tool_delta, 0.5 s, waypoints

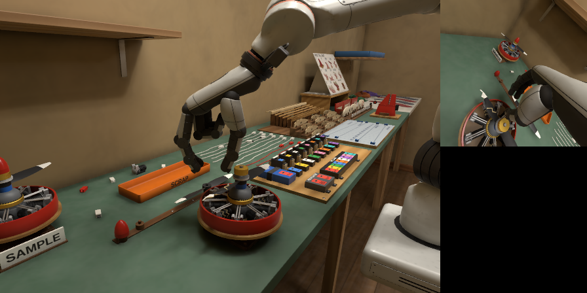R -15 198 532, 1 100 0, -98 1 18, 37, tips 20 38 176, 34 97 178, 9 97 177, -14 57 94, -30 55 84. Base. Camera 334, 0 29 96, 100 -1 0

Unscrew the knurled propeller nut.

R509462500500500500502t501498500i500501500r500500500l500500500 B500500500
